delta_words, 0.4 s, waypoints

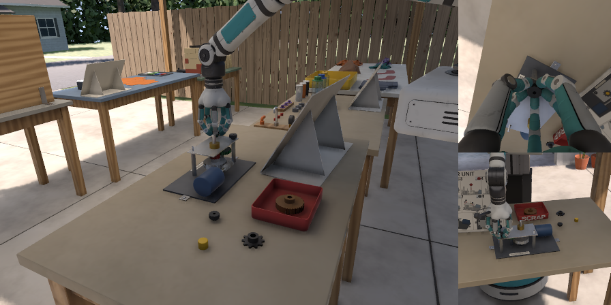R -54 329 1020, 0 100 0, 60 0 -80, 24, tips 0 -19 147, 18 -6 147, 12 16 147, -12 16 147, -19 -7 147. Camera 438, -1 37 93, 100 3 0

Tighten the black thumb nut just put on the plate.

R right 1 down 1 cw 45 close 18t500516492i482507489m487483488r511482488l521507488
